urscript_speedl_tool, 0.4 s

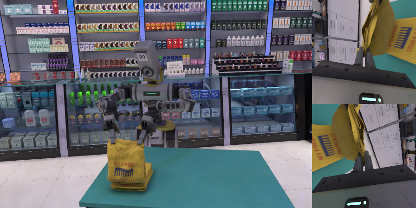R -213 434 1035, 15 64 -75, -10 -75 -66, 6. L -86 435 1017, -36 64 -68, 10 75 66, 7. Base. Camera 679, -1 24 97, 100 3 0

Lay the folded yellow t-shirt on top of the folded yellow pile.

speedl(in_tool([-0.001, -0.047, 0.004, -0.08, -0.01, -0.02]), a=5) # right
rq_move(245) # right
speedl(in_tool([0.000, 0.047, 0.005, 0.08, 0.00, 0.02]), a=5) # left
rq_move(236) # left
set_base([0.000, 0.000, 0.000])
